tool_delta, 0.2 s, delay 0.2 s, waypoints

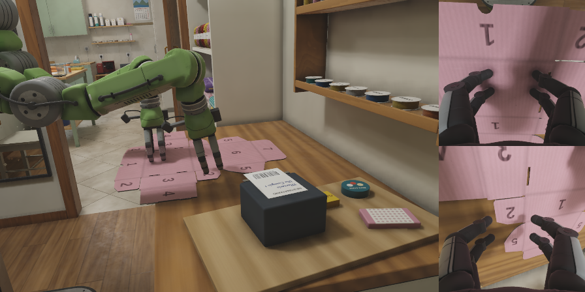R -42 298 788, 15 94 30, -16 -27 95, 65, tips 19 -41 147, 18 41 147, -18 41 147, -18 -41 147. L -216 337 957, 2 100 0, -17 0 99, 66, tips 18 41 146, 18 -40 145, -18 -40 146, -18 42 146. Base. Camera 1193, -2 32 95, 100 6 0

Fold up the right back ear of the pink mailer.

R499499510500499500501t500500500i500500500m500500500r500500500 L503502516500502499501t500499501i500498502m500499500r500499502 B500500500
